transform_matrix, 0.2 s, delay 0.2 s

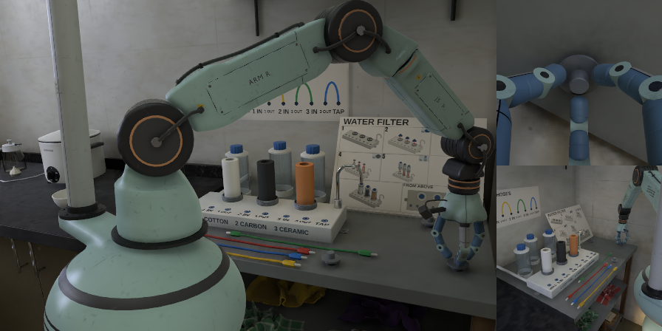R 517 -316 35, 0 -1 -100, 88 48 0, 27, tips 0 -22 147, 19 11 147, -19 11 147. Base. Camera -372 -605 495, 66 70 -27, 71 -70 -6
matrix: -0.483 0.876 0.004 0.517 0.876 0.483 -0.006 -0.316 -0.007 0.000 -1.000 0.035; gripper: 0.027; thumb: 0.000 -0.022 0.147; index: 0.019 0.011 0.147; middle: -0.019 0.011 0.147
base: 0.000 0.000 0.000

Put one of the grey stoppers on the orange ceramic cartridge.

matrix: -0.483 0.876 0.005 0.518 0.876 0.483 -0.007 -0.316 -0.009 0.001 -1.000 0.031; gripper: 0.028
